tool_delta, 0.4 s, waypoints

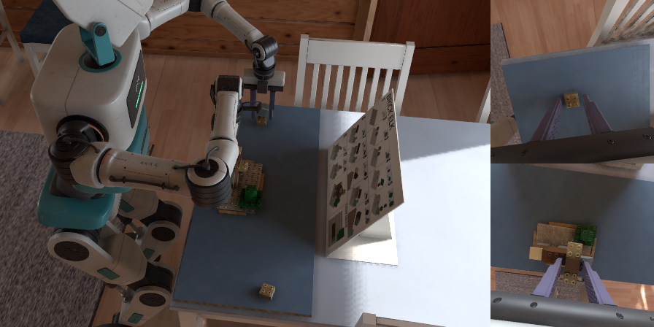R -34 1071 1010, 0 100 0, -15 0 -99, 46. L 66 1171 1320, 0 100 0, 99 0 -12, 45. Base. Camera 1224, 1 73 68, 100 -1 0

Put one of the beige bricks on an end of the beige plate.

R512526477500500502500 L500500500 B500500500
